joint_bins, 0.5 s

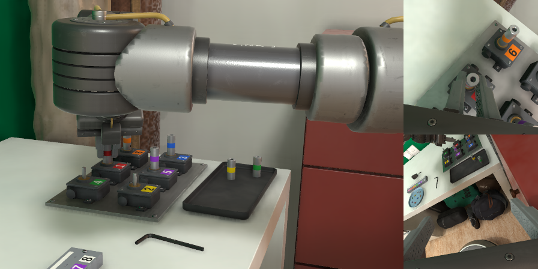R joints 97 18 -59 105 -65 17 -59, 451 77 1021, -8 81 -58, 93 -16 -34, 110. L joints 86 104 -84 95 -55 -8 -78, 397 757 786, 56 24 -79, 39 -92 0, 15. Torso joints 513. Camera -583 427 1098, 95 15 -26, 16 -99 3

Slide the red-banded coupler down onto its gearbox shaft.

128 128 128 129 128 128 128 255 128 128 131 129 124 128 129 74 128
